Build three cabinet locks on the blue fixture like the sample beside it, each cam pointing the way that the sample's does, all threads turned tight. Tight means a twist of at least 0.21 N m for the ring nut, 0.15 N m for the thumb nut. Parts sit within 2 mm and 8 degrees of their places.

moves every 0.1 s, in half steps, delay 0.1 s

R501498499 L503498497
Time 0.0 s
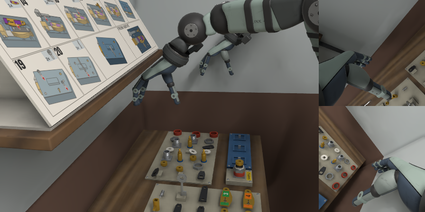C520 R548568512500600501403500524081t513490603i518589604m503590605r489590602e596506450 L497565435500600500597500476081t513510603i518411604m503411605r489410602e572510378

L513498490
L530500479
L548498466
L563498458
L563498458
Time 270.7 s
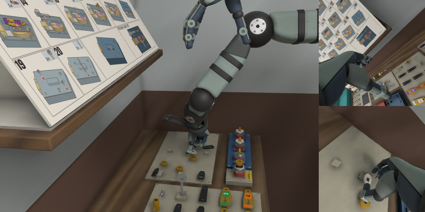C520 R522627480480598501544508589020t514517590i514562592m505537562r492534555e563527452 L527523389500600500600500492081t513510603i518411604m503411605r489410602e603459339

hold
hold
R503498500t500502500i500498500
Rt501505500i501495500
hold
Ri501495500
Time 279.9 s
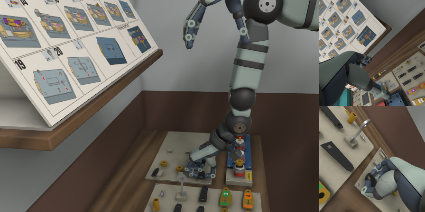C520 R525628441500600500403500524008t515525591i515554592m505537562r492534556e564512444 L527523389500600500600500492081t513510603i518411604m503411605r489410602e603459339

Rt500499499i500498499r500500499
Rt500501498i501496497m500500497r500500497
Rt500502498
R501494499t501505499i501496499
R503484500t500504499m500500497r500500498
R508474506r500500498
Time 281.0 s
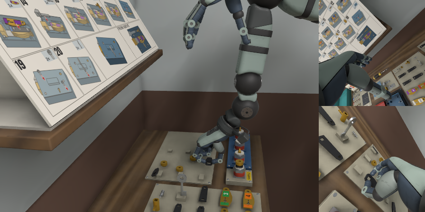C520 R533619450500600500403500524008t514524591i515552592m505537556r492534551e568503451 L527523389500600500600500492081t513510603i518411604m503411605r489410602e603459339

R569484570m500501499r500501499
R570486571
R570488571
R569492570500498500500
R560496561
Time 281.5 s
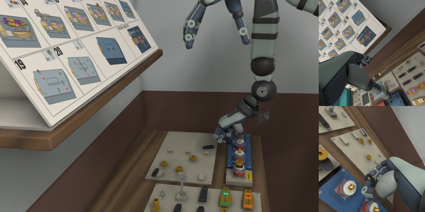C520 R551615470500600500403500524009t514524591i515552592m505538554r492535549e577498471 L527523389500600500600500492081t513510603i518411604m503411605r489410602e602459339

R542502543
R527506524
hold
hold
hold
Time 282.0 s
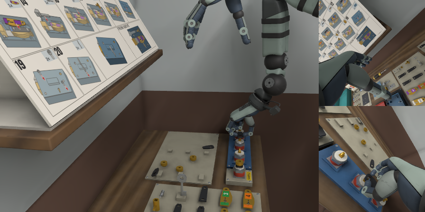C520 R561616481500600500403500523009t514524591i515552592m505538554r492535549e585500484 L527523389500600500600500492081t513510603i518411604m503411605r489410602e602459339

hold
R503498500499502499500
R501500504493508499500
R501502504492508497500
R503504503496504499500
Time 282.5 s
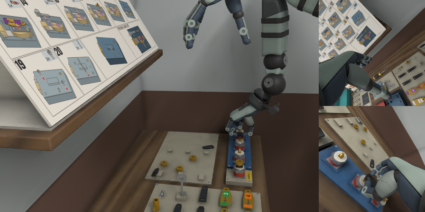C520 R561616481500600498403501526009t514524591i515552592m505538554r492535549e585500484 L527523389500600500600500492081t513510603i518411604m503411605r489410602e602459339

R503506500
R503508497
R501508499
R501508499
R501508499
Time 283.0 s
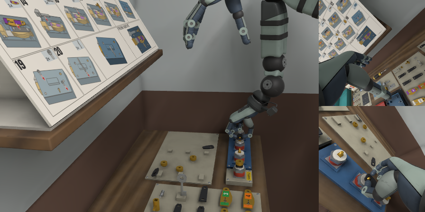C520 R561618481501600496404502527009t514524591i515552592m505538554r492535549e585502485 L527523389500600500600500492081t513510603i518411604m503411605r489410602e602459339

R503508497
R501498499
hold
hold
hold
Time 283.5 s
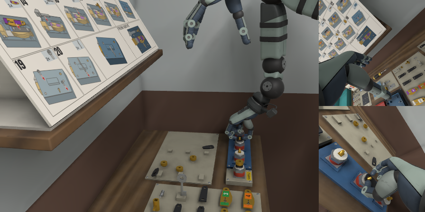C520 R561619481501600496404502527009t514524591i515552592m505538554r492535549e584503485 L527523389500600500600500492081t513510603i518411604m503411605r489410602e602459339

hold
hold
hold
Rt500503498i500497499
Rt500501500i500499500
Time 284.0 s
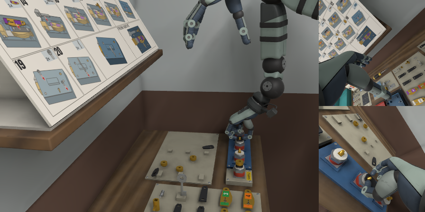C520 R561619481501600496404502527009t515524591i515552592m505538554r492535549e584503485 L527523389500600500600500492081t513510603i518411604m503411605r489410602e602459339

Rt500499500i500501500
hold
Rt500498500i500502500
Rt499496500i499505500m500499503r500499502
Ri499506500m500499506r500499504
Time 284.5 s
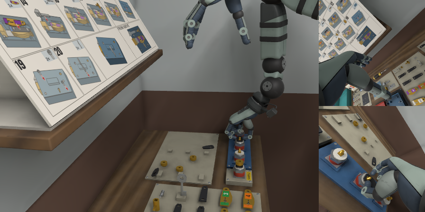C520 R561619481501600496404502527010t514523591i515553592m505538554r492535549e584503485 L527523389500600500600500492081t513510603i518411604m503411605r489410602e602459339

Rt500498500m500499506r500499505
Rm500500505r500500504
Rm500500503r500500503
R501492499500502500500t500501500i500499500m500500502
R497476500500508500500
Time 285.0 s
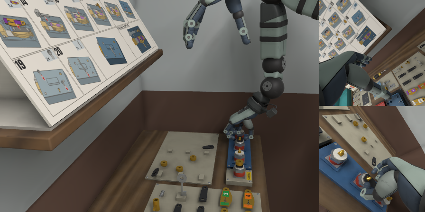C520 R561619481501600496404502527016t514520591i514559592m505537561r492534554e584503485 L527523389500600500600500492081t513510603i518411604m503411605r489410602e602459339

R489468503500518500500e499464476
R470478510501538499500e488472465
R455492514503554497500e465488445
R445498518504562499500
R442512521504568499500
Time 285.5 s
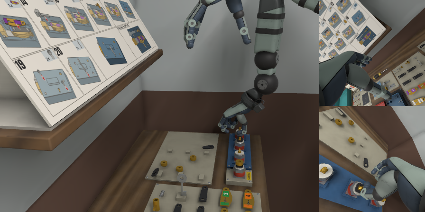C520 R556614483501600496412503547014t514521591i514558592m505536562r492534555e582496477 L527522389500600500600500492081t513510603i518411604m503411605r489410602e602459339

R440526522506574500500
R450536521506582500500
R463542517504592501500
R480534508504572501500
R494514503503532500500
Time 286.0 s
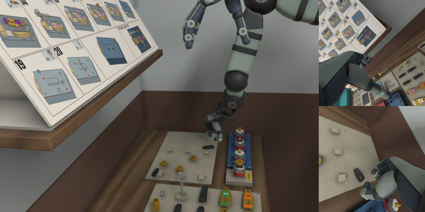C520 R540622489500600499470501596014t514521591i514558592m505536562r492534555e568510462 L527523389500600500600500492081t513510603i518411604m503411605r489410602e603459339

hold
hold
R504498499500500500500
R501498499
hold
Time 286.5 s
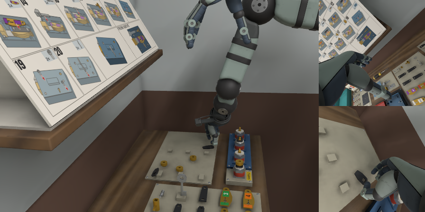C520 R539624490500600500484500599014t514521591i514558592m505536562r492534555e567513460 L527522389500600500600500492081t513510603i518411604m503411605r489410602e603459339

R501504499
R501508499
R501510499
R500508497
R500510497
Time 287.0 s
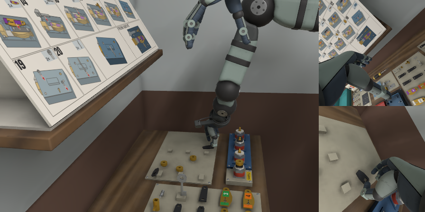C520 R539626490500600500484500599014t514521591i514558592m505536562r492534555e566515460 L527523389500600500600500492081t513510603i518411604m503411605r489410602e603459339

R501510499
R501508499
R501508499
R503510497
R503510497
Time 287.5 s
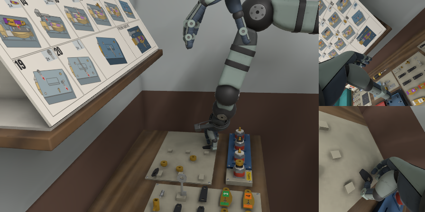C520 R538629489500600500484500599014t514521591i514558592m505536562r492534555e566518460 L527523389500600500600500492081t513510603i518411604m503411605r489410602e603459339

R501498499
hold
hold
hold
Ri500501500
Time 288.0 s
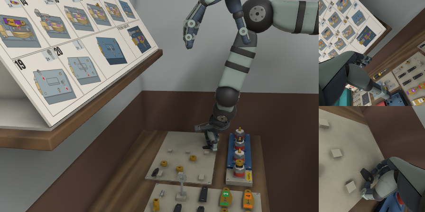C520 R539630489500600500484500599014t514521591i514558591m505536562r492534555e566519460 L527523389500600500600500492081t513510603i518411604m503411605r489410602e602459339

hold
Ri500500501
Rt500503500i500496500
Rt500505500i500495500
Ri501495500
Ri501495500
Rt500499500i500499500
Rt500500499i500498499
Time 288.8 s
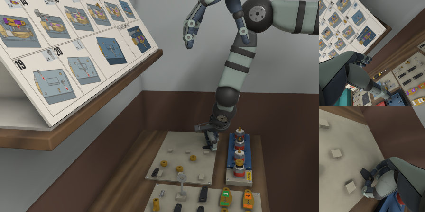C520 R539630489500600500484500599008t514525591i515554592m505536562r492534555e566518460 L527523389500600500600500492081t513510603i518411604m503411605r489410602e603459339

R501500499t500502498i500497498m500500497r500500497
R501500499
Rt501504499i501496499
R501500499m500500497r500500498
Rr500500498
Rm500500497r500500498
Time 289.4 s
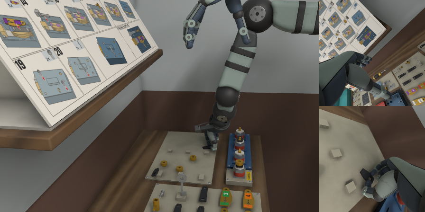C520 R539630489500600500484500599008t514524590i515553591m505537559r492534552e566519460 L527523389500600500600500492081t513510603i518411604m503411605r489410602e603459339

Rm500500497r500500498
hold
hold
R501490499m500501499r500501499
R503478497500506500500
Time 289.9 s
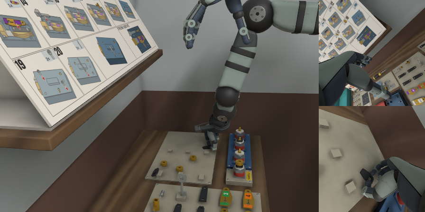C520 R539630489500600500484500599008t514524590i515553592m505537555r492534550e566519460 L527523389500600500600500492081t513510603i518411604m503411605r489410602e602459339

R509468489500536500500
R514462477500568500500
R523460463501584501500t500505498i500495498r500501499
R533464451500590500500
R537470444500590500500
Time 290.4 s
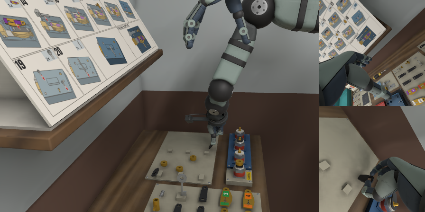C520 R541622485499600500527500596009t515524591i515552592m505538554r492535549e566515458 L527523389500600500600500492081t513510603i518411604m503411605r489410602e603459339

R539476442501590499500
R540480441500592497500
R539484442499592499500
R537488447500592500500e511506537
R534492452500590500500e517508548
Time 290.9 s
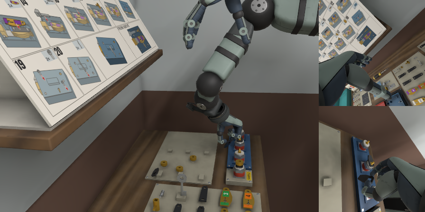C520 R551616470500600500591500542009t514524591i515552592m505538554r492536548e566517461 L527523389500600500600500492081t513510603i518411604m503411605r489410602e603459339

R527498462500582500500
R519504476500568500500
R509502489500540500500
R504500496500514500500
hold
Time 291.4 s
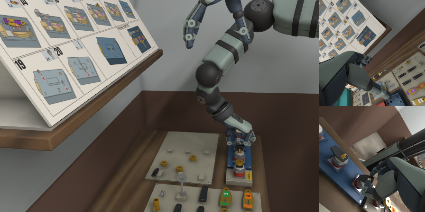C520 R557616461500600500597500477009t514524591i515552592m505538554r492536548e572520475 L527523389500600500600500492081t513510603i518411604m503411605r489410602e603459339

hold
hold
hold
hold
hold
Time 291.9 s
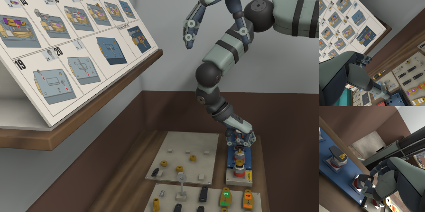C520 R557616461500600500597500476009t514524591i515552592m505538554r492536548e572520475 L527523389500600500600500492081t513510603i518411604m503411605r489410602e603459339

hold
R497492508509500497500
R491488523518500496500
R483492539527500493500e472498443
R474498556534500492500e465512425
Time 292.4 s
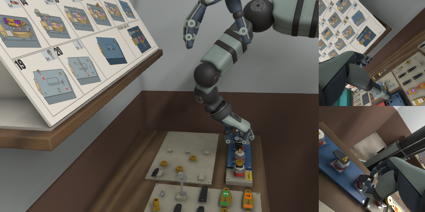C520 R556615464501600507597500477009t514524591i515552592m505538554r492536548e570520472 L527523389500600500600500492081t513510603i518411604m503411605r489410602e603459339

R468502568537500492500e465536416
R470508572537500492500
R471512573535500493500
R470516572535502493500
R468522568537500495500
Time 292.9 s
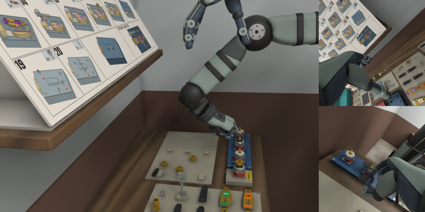C520 R548615481508593535597500476009t514524591i515552592m505538554r492536548e563532452 L527523389500600500600500492081t513510603i518411604m503411605r489410602e603459339

R470530558537498495500
R483534539531500495500
R496532518523500495500
R503520509514500497500
hold
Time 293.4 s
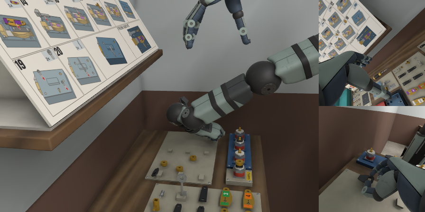C520 R540623496514577563597501477009t514524591i515552592m505538554r492536548e569559448 L527523389500600500600500492081t513510603i518411604m503411605r489410602e603459339

hold
hold
hold
hold
R507494499
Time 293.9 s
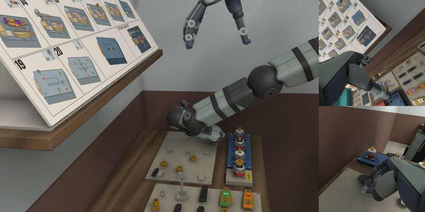C520 R540624497514575564597502477009t514524591i515552592m505538554r492536548e570561449 L527523389500600500600500492081t513510603i518411604m503411605r489410602e603459339

hold
hold
hold
R503498497500494500500
R504498499500488500500
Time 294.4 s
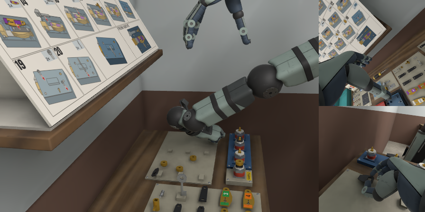C520 R541624497514575564597502477009t514524591i515552592m505538554r492536548e570560448 L527523389500600500600500492081t513510603i518411604m503411605r489410602e603459339

R504498499501484501500
R504498499501482501500
R503500497503480500500
R501500499503480500500
R501500499503482500500
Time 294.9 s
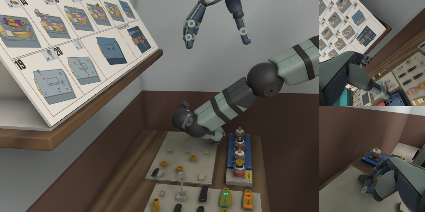C520 R540625497503575567600502493009t514524591i515552592m505538554r492536548e568558443 L527523389500600500600500492081t513510603i518411604m503411605r489410602e603459339

R501500499503482500500
R503500500503482500500
R503500500504482499500
R504502499503486500500t501504499
R504506499
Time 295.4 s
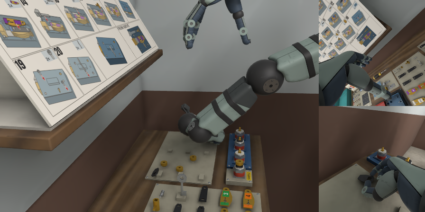C520 R539626497491573568599502511009t514524591i515552592m505538554r492536548e567555441 L527523389500600500600500492081t513510603i518411604m503411605r489410602e603459339

R504506499
R504508499
R504506499
hold
hold
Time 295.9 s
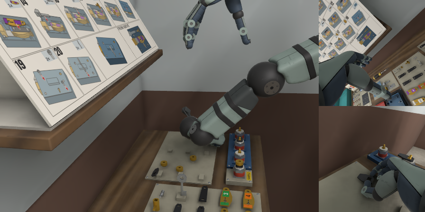C520 R539628497490573568599502512009t515524591i515552592m505538554r492536548e567557440 L527523389500600500600500492081t513510603i518411604m503411605r489410602e603459339

hold
Rt500503499i500498499
Rt499500500i500499500
Rt500499500i500501500
hold
Rt500498500i500502500
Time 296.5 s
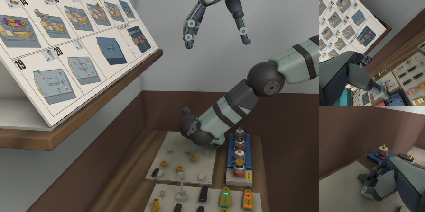C520 R539628497490573568599503512009t514523591i515552592m505538554r492536548e567557440 L527523389500600500600500492081t513510603i518411604m503411605r489410602e603459339

Rt499496500i499506500m500499503r500499503
Rt499493500i499509500m500499506r500499504
Rt499495499m500499506r500499505
Rt500498499m500500505r500499504
Rr500499503
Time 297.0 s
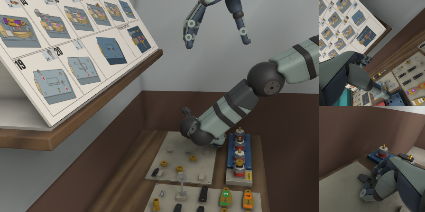C520 R539628497490573568599503512019t514517591i514560592m505536559r492535552e567557440 L527523389500600500600500492081t513510603i518411604m503411605r489410602e603459339

R504492499499494496500t500498500i500503500m500500502r500499502
R503484500493486487500t499494500i499506499
R503482500486474477500t498494500r500500501
R503486500480460466500t499496500
R503488500475452460500
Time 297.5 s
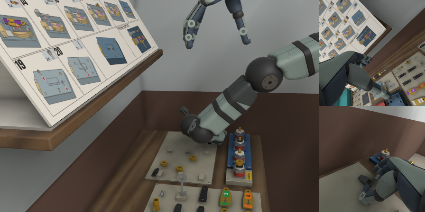C520 R539626497490577563597494523026t513513591i513566591m505536562r492533555e566552440 L527523389500600500600500492081t513510603i518411604m503411605r489410602e603459339

R501490501473448462500
R501492504473446467500
R501492504473444470500
R501492504473444473500
R500494503472442477500
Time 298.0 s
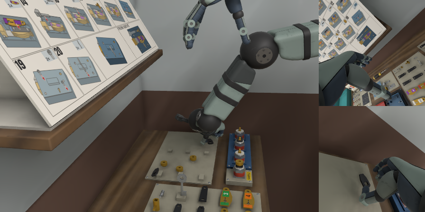C520 R539625498493591541573476565029t513511591i513567591m505536562r492534555e562536441 L527523389500600500600500492081t513510603i518411604m503411605r489410602e603459339

R499496504472440480500
R500496506472440483500
R500496506470440487500
R500498506470438490500
R500498503477452494500
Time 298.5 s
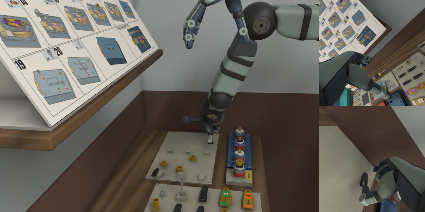C520 R539624499498599511515490598029t513511591i513567591m505536562r492534555e563519447 L527523389500600500600500492081t513510603i518411604m503411605r489410602e603459339

R501498501489478497500
hold
hold
hold
hold
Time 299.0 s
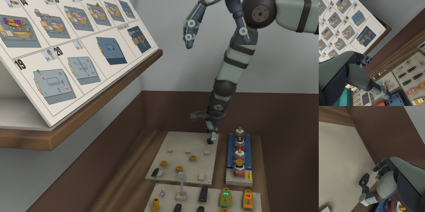C520 R539624499500600500493500600029t513511591i513567591m505536562r492534555e564515451 L527523389500600500600500492081t513510603i518411604m503411605r489410602e602459339

R500498500
hold
hold
hold
R501502499
R503506500
